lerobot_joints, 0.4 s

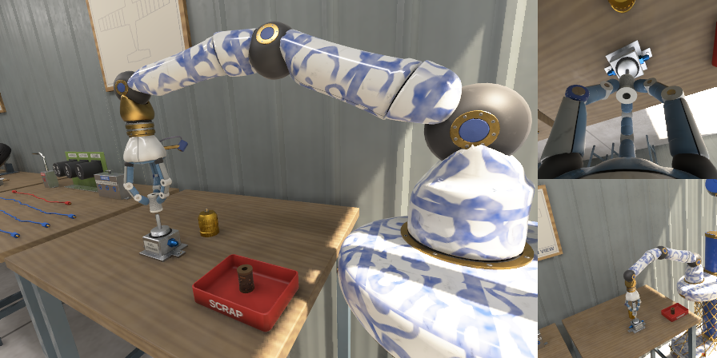R joints 7 59 33 50 -28 78 -107, 675 68 995, -1 1 -100, -58 81 1, 23, tips 0 -21 146, 17 9 147, -16 9 146. Torso joints 573. Base. Camera 131 444 1171, 48 -84 -25, -87 -48 -8
{"j1.pos": 7.3, "j2.pos": 58.6, "j3.pos": 33.4, "j4.pos": 49.6, "j5.pos": -28.1, "j6.pos": 78.3, "j7.pos": -107.5, "grip.pos": 16, "thumb_x.pos": 0.0, "thumb_y.pos": -21.4, "thumb_z.pos": 146.3, "index_x.pos": 16.5, "index_y.pos": 9.3, "index_z.pos": 146.5, "middle_x.pos": -16.4, "middle_y.pos": 8.6, "middle_z.pos": 146.3, "t1.pos": 572.5, "forward.pos": 0.0, "left.pos": 0.0, "turn_left.pos": 0.0}

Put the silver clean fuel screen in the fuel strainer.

{"j1.pos": 7.7, "j2.pos": 58.6, "j3.pos": 33.3, "j4.pos": 51.5, "j5.pos": -28.1, "j6.pos": 76.6, "j7.pos": -107.0, "grip.pos": 6, "thumb_x.pos": 0.0, "thumb_y.pos": -13.3, "thumb_z.pos": 143.2, "index_x.pos": 7.4, "index_y.pos": 2.9, "index_z.pos": 141.7, "middle_x.pos": -7.8, "middle_y.pos": 4.0, "middle_z.pos": 142.3, "t1.pos": 572.5, "forward.pos": 0.0, "left.pos": 0.0, "turn_left.pos": 0.0}
